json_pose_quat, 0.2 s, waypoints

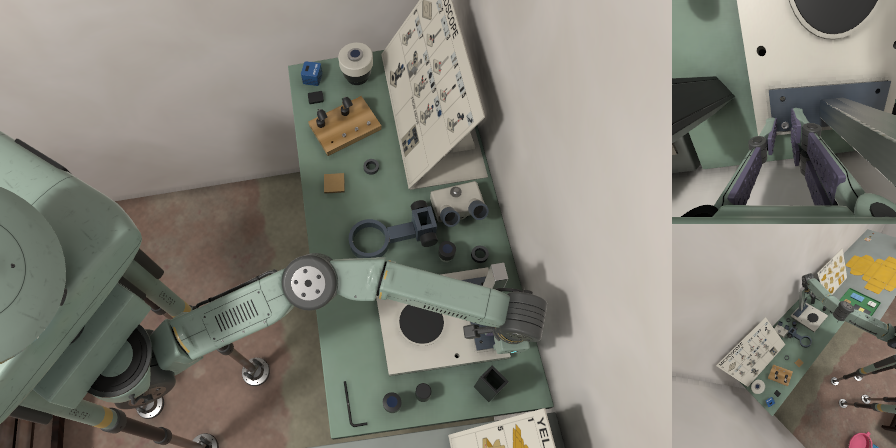R 751 441 49, -6 8 -100, -59 80 10, 18. Base. Camera 735 71 1295, -30 30 -90, 84 54 -10
{"arm": {"position": [0.751, 0.441, 0.049], "rotation": [0.018, 0.310, -0.949, -0.046], "gripper": 0.018}, "base": [0.000, 0.000, 0.000]}

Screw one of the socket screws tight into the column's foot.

{"arm": {"position": [0.751, 0.440, 0.050], "rotation": [0.017, 0.310, -0.949, -0.046]}}
